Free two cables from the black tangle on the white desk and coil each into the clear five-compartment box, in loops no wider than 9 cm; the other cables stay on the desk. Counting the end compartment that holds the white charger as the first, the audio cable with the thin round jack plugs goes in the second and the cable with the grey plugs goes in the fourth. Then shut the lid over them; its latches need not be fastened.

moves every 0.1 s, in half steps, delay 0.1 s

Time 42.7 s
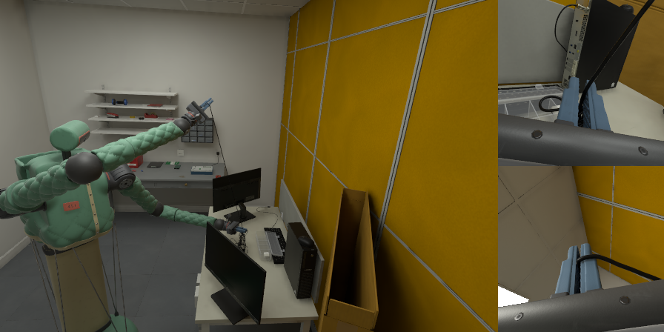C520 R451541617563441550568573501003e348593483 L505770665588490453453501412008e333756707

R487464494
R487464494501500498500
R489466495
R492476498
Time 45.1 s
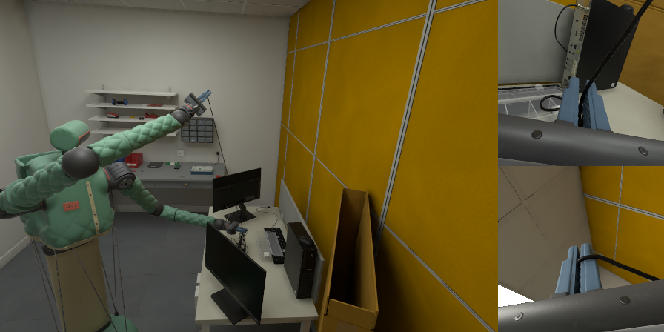C520 R448532615562440550569573502003e346589483 L505770665588490453453501412008e333756707

hold
hold
hold
hold
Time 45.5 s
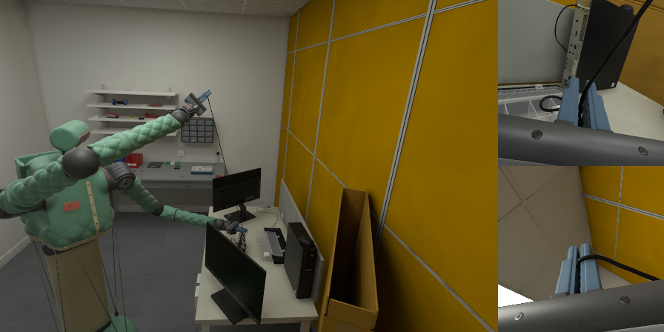C520 R448532615562440550569573502003e346589483 L505770665588490453453501412008e333756707

hold
hold
hold
hold
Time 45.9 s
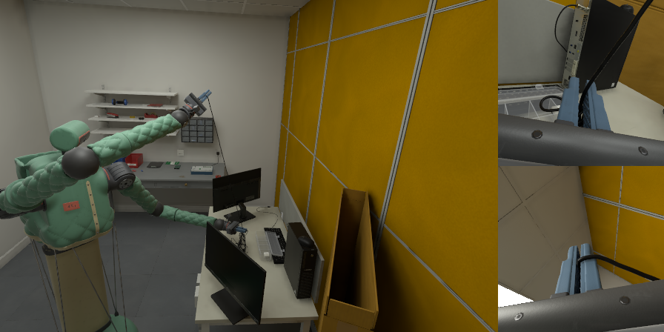C520 R448532615562440550569573502003e346589483 L505770665588490453453501412008e333756707

hold
hold
hold
hold
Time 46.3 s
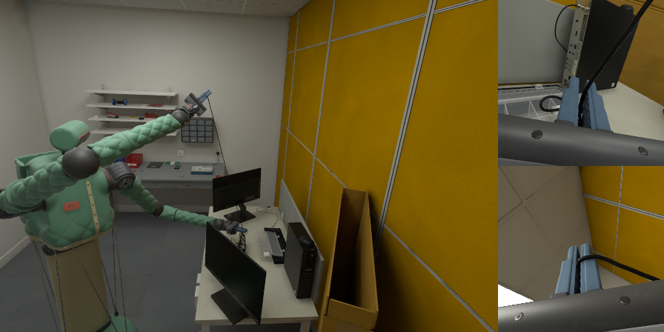C520 R448532615562440550569573502003e346589483 L505770665588490453453501412008e333756707

hold
hold
hold
hold
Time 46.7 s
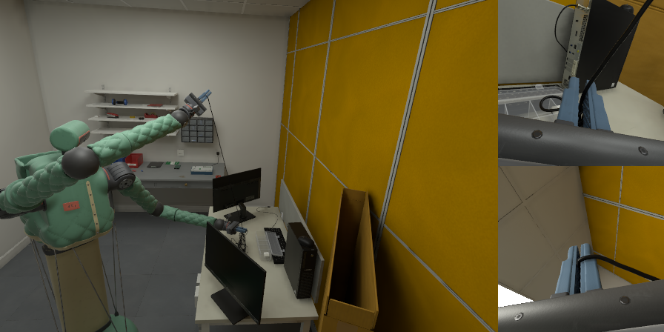C520 R448532615562440550569573502003e346589483 L505770665588490453453501412008e333756707

hold
hold
hold
hold
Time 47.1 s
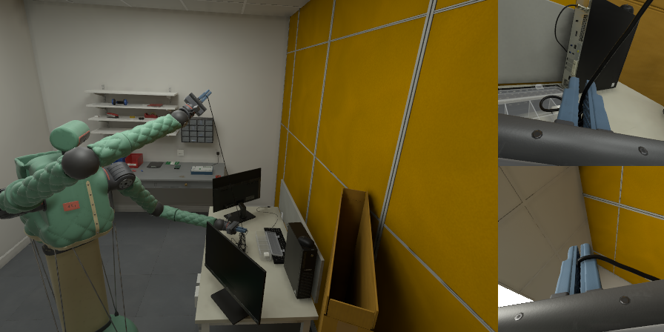C520 R448532615562440550569573502003e346589483 L505770665588490453453501412008e333756707

hold
hold
hold
hold
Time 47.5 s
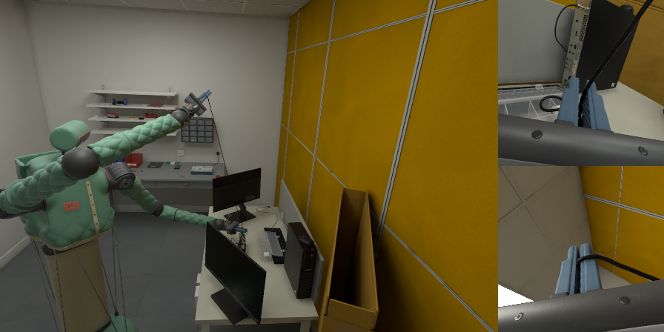C520 R448532615562440550569573502003e346589483 L505770665588490453453501412008e333756707

R492484498502500499500
R489474495e505498514
R487470494
R485468494
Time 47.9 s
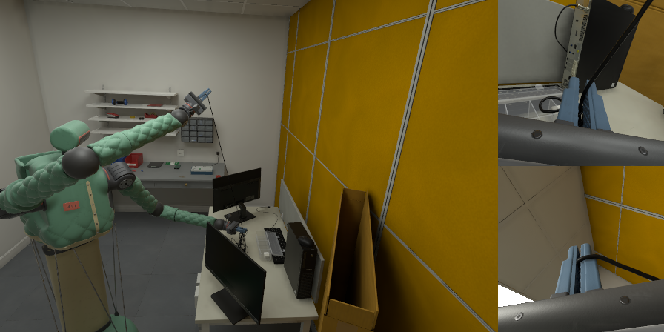C520 R448529615562439550569572502003e345587483 L506770665588490453452501412008e333756707

R485468494501500498500
R487470494
R489470495
R489468495501500498500
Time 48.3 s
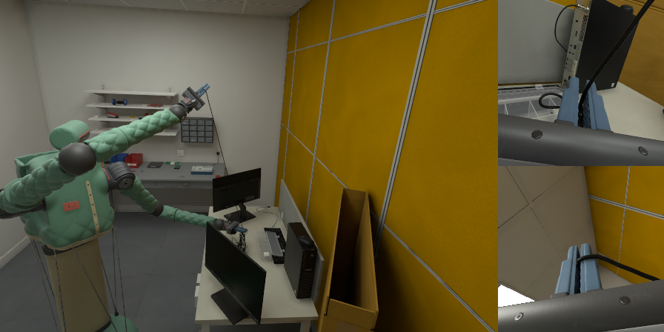C520 R446523614562439549570572503003e343584483 L505770665588490453453501412008e333756707

R487468494
R485468494502500499500e502494515
R486468492
R487468493
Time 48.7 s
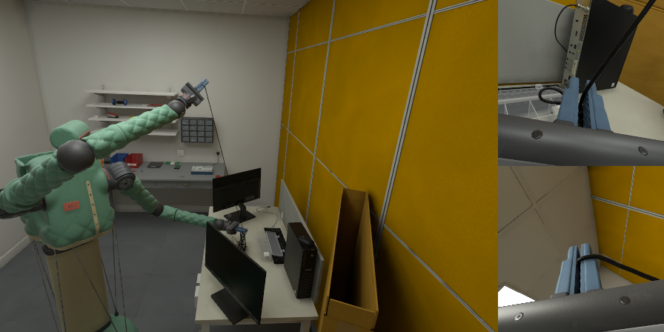C520 R445517613561438549570571504003e341581483 L506770665588490453452501412008e333756707

R487470494501502498500
R487470494
R489470495501500498500
R487468494
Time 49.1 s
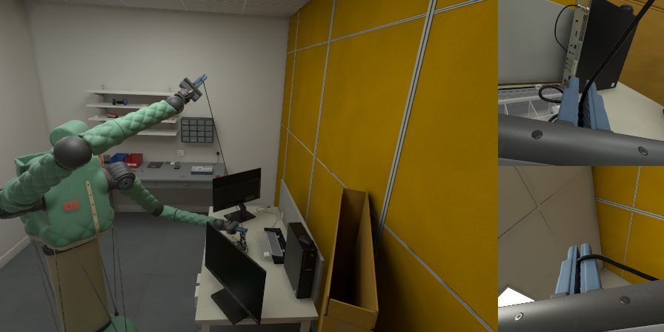C520 R443511611561437548571571503003e340579484 L505770665588490453453501412008e333756707

R487470494501500498500
R487468493
R487468493501500498500e504496516
R485468494e502494515
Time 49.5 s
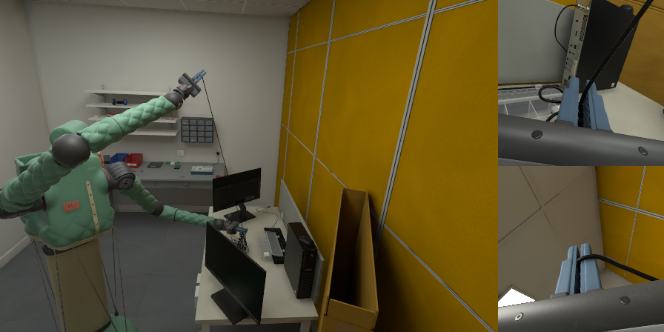C520 R442506610560436548571570504003e338576484 L506770665588490453453501412008e333756707

R485470496501500498500e504498516
R486470496e506500516
R490480497e510504517
R494490498e512508516
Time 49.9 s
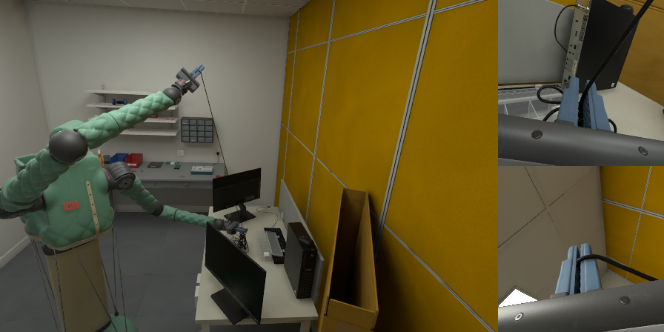C520 R440500609560436548572570504003e336574484 L505770665588490453453501412008e333756707

Re513512514
hold
hold
hold
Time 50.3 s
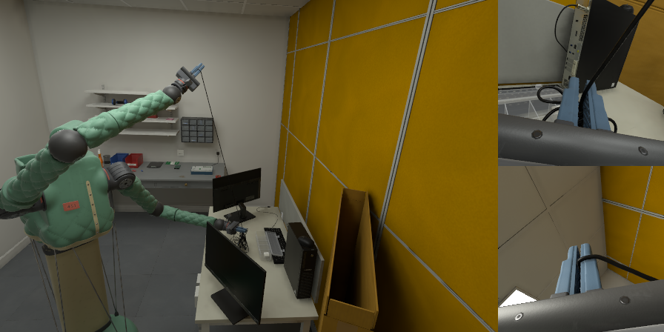C520 R440500609560436548572570504003e336574485 L506770665588490453453501412008e333756707

hold
hold
hold
hold
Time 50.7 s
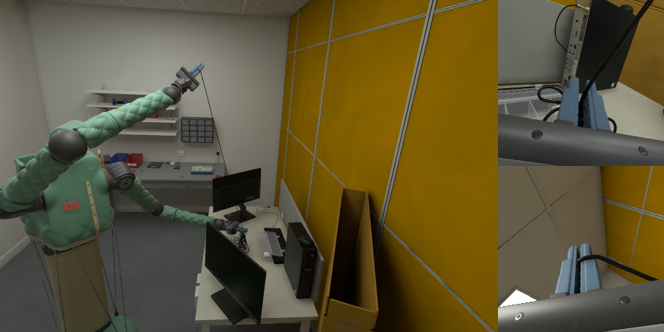C520 R440500609560436548572570504003e336574485 L505770665588490453453501412008e333756707

hold
hold
hold
hold
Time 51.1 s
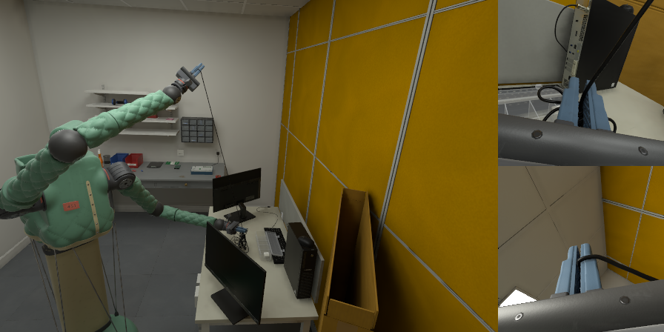C520 R440500609560436548572570504003e336574485 L506770665588490453453501412008e333756707

R492492498
R490488497
R490484497
R490482497501500498500
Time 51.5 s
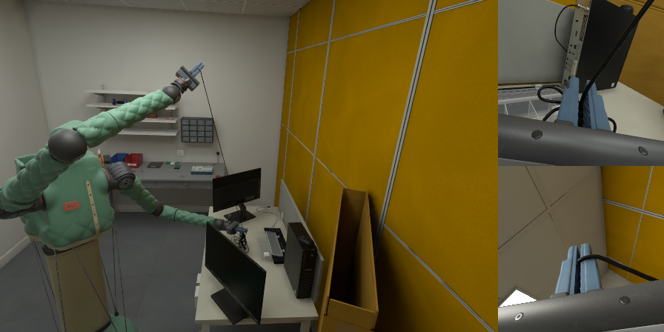C520 R440499609560436548572570504003e336574485 L506770665588490453453501412008e333756707

R492484498
R492484498
R490484497
R490484497
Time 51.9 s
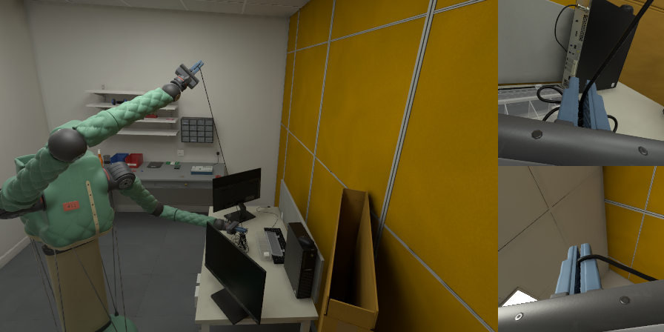C520 R440497609559435547572569504003e336573485 L506770665588490453453501412008e333756707

R490482497
R490482497
R490484497
R491484496
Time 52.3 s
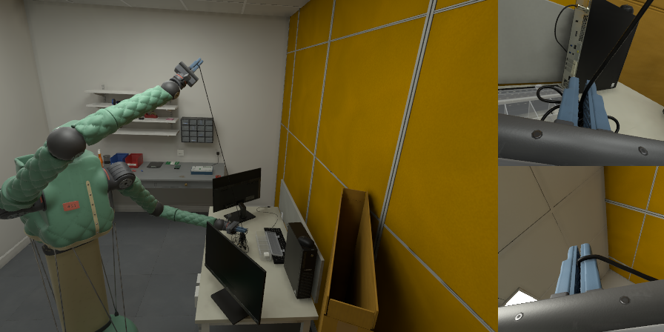C520 R439494608559435548572569504003e335572485 L505770665588490453452501412008e333756707

R493484496501500498500
R492484498
R490484497e508500517
R490482497
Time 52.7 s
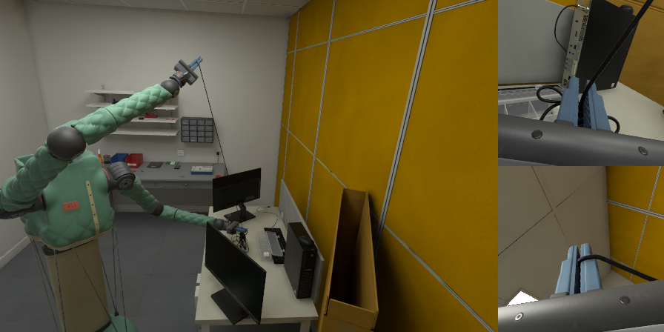C520 R439492608559435547572569505003e335572486 L506770665588490453452501412008e333756707

R488482497
R488482497
R490480497
R491480496 L498500501
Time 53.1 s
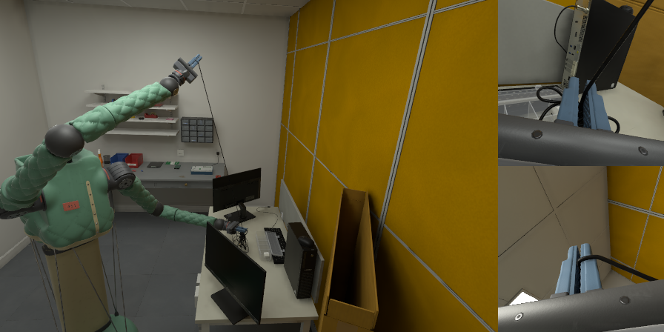C520 R438490608559435547572569505003e333570486 L505769665587490453452501412008e333756707

R491480496501500498500
R491478496
R490478497
R490474497
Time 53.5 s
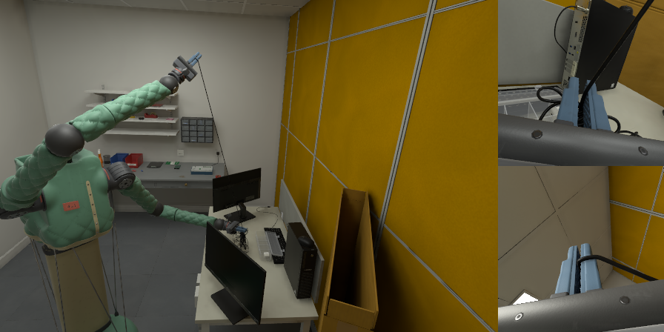C520 R438488607559434547572569506003e333569486 L506769665587490453452501412008e333755707

R488474497
R488478497
R491482496
R491482496
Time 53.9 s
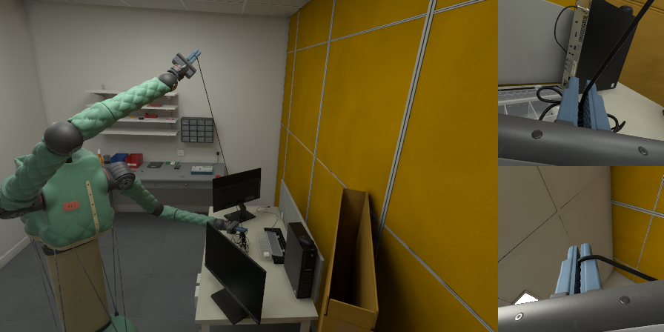C520 R437485607559434547572569506003e332568487 L505769665587490453452501412008e333755707

R491480496
R491478496
R494494500 L496496501
R494498500
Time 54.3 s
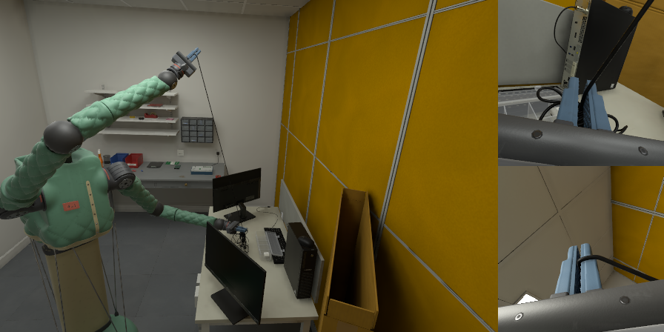C520 R436484607559434547572569506003e332567487 L505768665587490453452501412008e333755708

L498500501
R494494498
hold
hold
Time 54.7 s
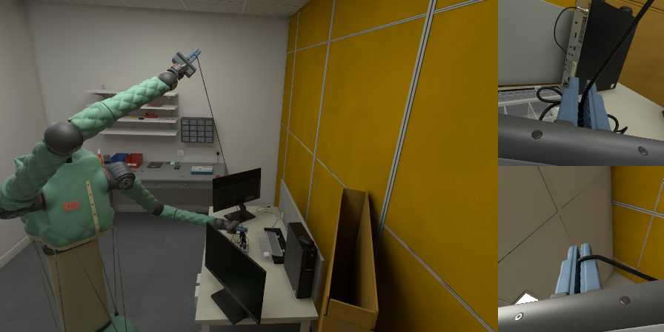C520 R437484607559434547573569506003e332568487 L505769665587490453452501412008e333755708

hold
hold
hold
hold
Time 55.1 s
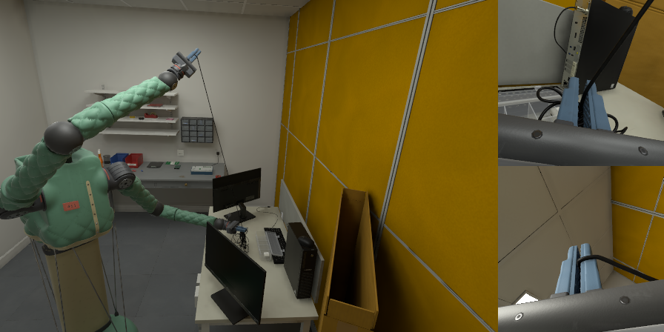C520 R437484607559434547573569506003e332568487 L505769665587490453452501412008e333755708

hold
hold
hold
R492516500501500498500 L496518501504504507500
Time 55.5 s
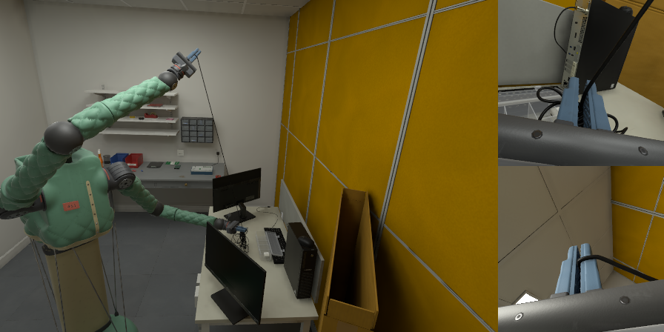C520 R437484607559434547573569506003e332568487 L505769665587490453452501412008e333755708

R489538501 L492538500510508517500e524464533
R491550502 L491546502513510520500e527456538
R491550504 L492544500513510520500e532456537
R489554503 L492542500513510520500e530466527
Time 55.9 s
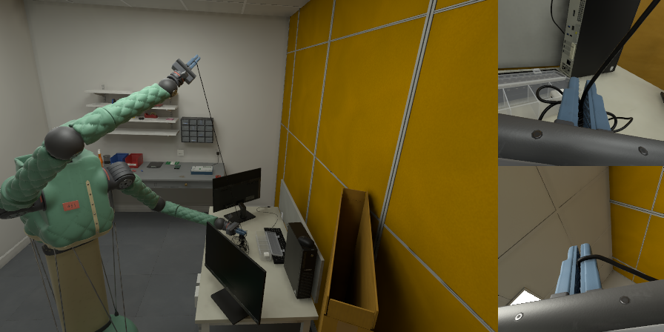C520 R436494607558434547573568506003e335573483 L504778665584506447446502416008e336747716

R489552503 L492540500513510520500e526482511
R489546503 L490540499513510520500e523494500
R489538503 L490542499513510520500e522500495
R491526504 L491542502513510520500e525504492
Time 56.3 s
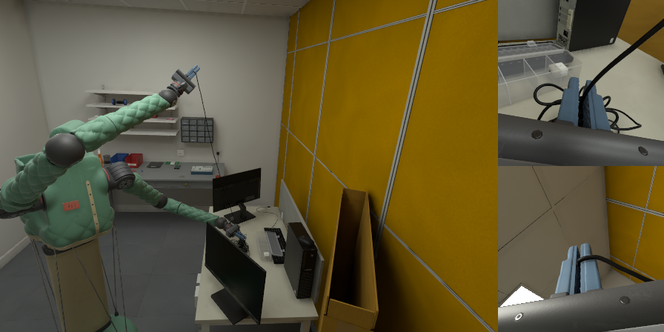C520 R435505608558434547573568506003e337577479 L503788665578523442440501420008e338744718

R493516502 L491540502513510520500e525504492
L493524502509506513500e519504491
Le514504493
hold
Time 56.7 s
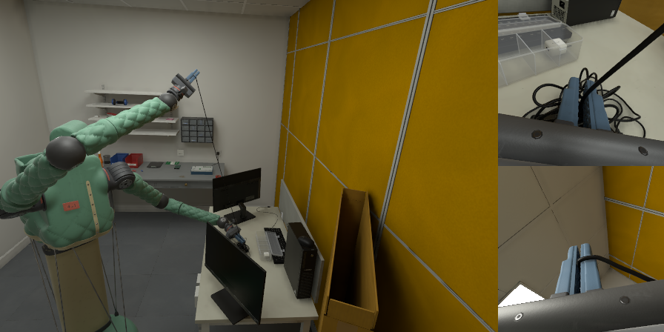C520 R435508608558434547573568506003e337578479 L502794665573534440437500423008e340744717

hold
hold
hold
R494492498
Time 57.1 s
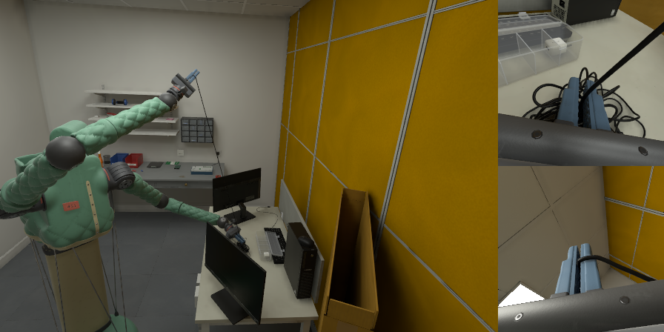C520 R434507608558434547573568506003e337579479 L502794665573534440437500423008e340744718

R492486498
R490484497498502501500
R490482497
R490482497500500500500
